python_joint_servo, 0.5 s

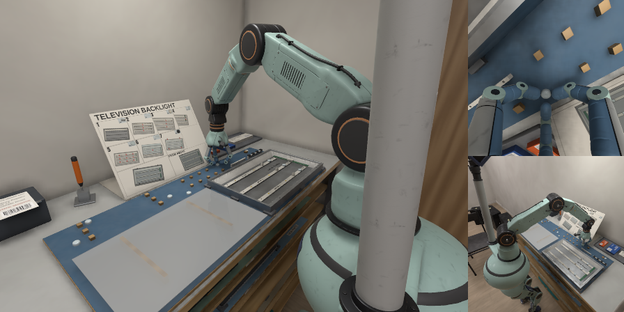R joints 20 53 73 3 48 -46, 566 -209 18, 0 0 -100, 91 42 0, 21, tips 0 -19 132, 16 9 132, -16 9 132. Torso joints 287. Base. Camera -83 498 440, 58 -73 -37, -78 -62 1
arm.servo_j([0.341, 0.918, 1.270, 0.058, 0.837, -0.807])
arm.gripper.move(0.021)
arm.move_thumb(0.000, -0.019, 0.132)
arm.move_index(0.016, 0.009, 0.132)
arm.move_middle(-0.016, 0.009, 0.132)
torso.move(0.287)
base.move(0.000, 0.000, 0.000)

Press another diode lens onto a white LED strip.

arm.servo_j([0.341, 0.930, 1.272, 0.059, 0.821, -0.808])
arm.gripper.move(0.015)
arm.move_thumb(0.000, -0.014, 0.132)
arm.move_index(0.012, 0.007, 0.132)
arm.move_middle(-0.012, 0.007, 0.132)
